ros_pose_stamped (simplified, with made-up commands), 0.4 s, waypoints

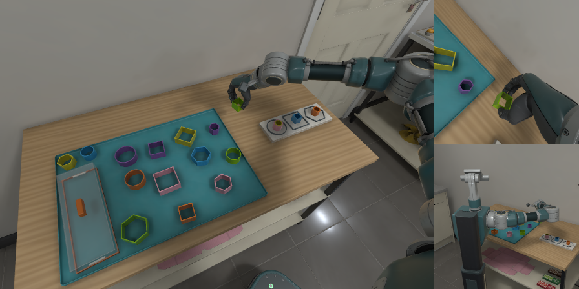R 609 -382 928, 1 -1 -100, 98 -19 1, 31, tips 15 23 124, 23 69 125, 6 69 125, -10 41 57, -22 40 52. Base. Camera 289 151 1493, 36 -47 -80, -77 -64 3
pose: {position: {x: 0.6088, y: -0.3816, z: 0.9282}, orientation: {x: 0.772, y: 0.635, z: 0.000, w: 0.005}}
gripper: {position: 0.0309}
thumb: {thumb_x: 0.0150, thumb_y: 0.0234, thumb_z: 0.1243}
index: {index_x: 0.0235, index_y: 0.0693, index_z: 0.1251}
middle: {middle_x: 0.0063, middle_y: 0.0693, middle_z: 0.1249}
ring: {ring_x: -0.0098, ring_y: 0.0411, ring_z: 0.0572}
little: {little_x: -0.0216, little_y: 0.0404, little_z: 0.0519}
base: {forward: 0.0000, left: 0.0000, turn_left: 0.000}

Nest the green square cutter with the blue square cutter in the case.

pose: {position: {x: 0.5243, y: -0.4521, z: 0.9282}, orientation: {x: 0.805, y: 0.593, z: 0.001, w: 0.003}}
gripper: {position: 0.0160}
thumb: {thumb_x: 0.0158, thumb_y: 0.0348, thumb_z: 0.1219}
index: {index_x: 0.0227, index_y: 0.0631, index_z: 0.1235}
middle: {middle_x: 0.0060, middle_y: 0.0636, middle_z: 0.1231}
ring: {ring_x: -0.0098, ring_y: 0.0421, ring_z: 0.0563}
little: {little_x: -0.0210, little_y: 0.0399, little_z: 0.0523}
base: {forward: -0.0005, left: 0.0007, turn_left: -0.001}
